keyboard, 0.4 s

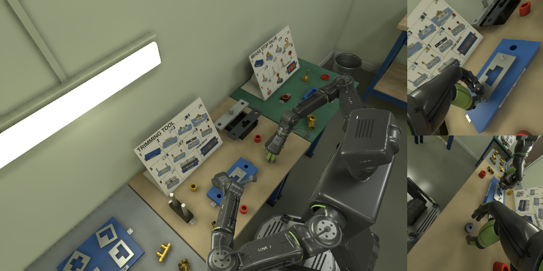R 293 1102 684, 1 100 0, -68 1 -74, 46, tips 15 16 124, 24 77 126, 6 78 125, -10 40 66, -21 39 60. L 31 1087 517, 0 100 1, 39 1 -92, 16, tips 16 -30 124, 23 -67 126, 5 -55 123, -10 -40 59, -21 -40 54. Base. Camera 1143, -5 79 60, 100 6 0

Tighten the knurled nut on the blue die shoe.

R> x1 L> a3 f1 s1 x16 thumb 1 -3 -2 index -1 5 -2 middle 0 0 1 ring 0 -1 -2 little 0 -1 -1
